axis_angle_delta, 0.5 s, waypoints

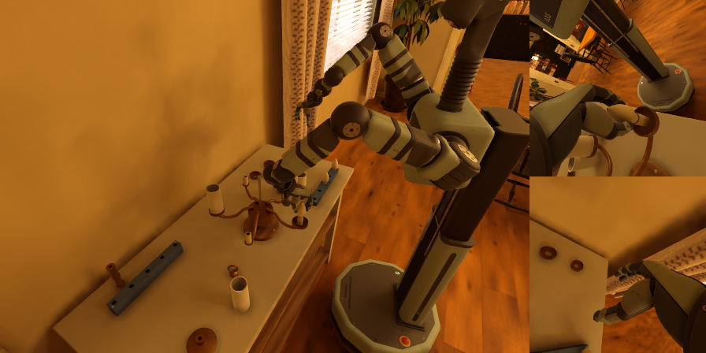R 524 -240 1094, 0 0 -100, 71 -71 0, 68, tips 13 -1 104, 20 79 105, 6 80 105, -8 34 55. L 450 187 963, 0 -1 -100, 78 62 -1, 24, tips 12 -21 104, 20 -58 105, 6 -57 105, -8 -36 47. Base. Camera 363 905 1642, 23 -77 -60, -96 -27 -2

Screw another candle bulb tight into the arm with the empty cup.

right position: -0.1 0.0 0.0; gripper: 6.9; thumb: 0.0 -0.1 0.0; index: 0.0 0.0 0.0; middle: 0.0 0.1 0.0; ring: 0.0 0.0 0.0
left position: -0.1 0.0 0.1; rotation: 0.00 0.00 -1.00 8.2; gripper: 0.9; thumb: 0.2 -1.9 -0.6; index: -0.1 1.0 -0.2; middle: 0.0 0.7 -0.2; ring: 0.0 0.0 0.0
base: 0.0 0.0 0.0
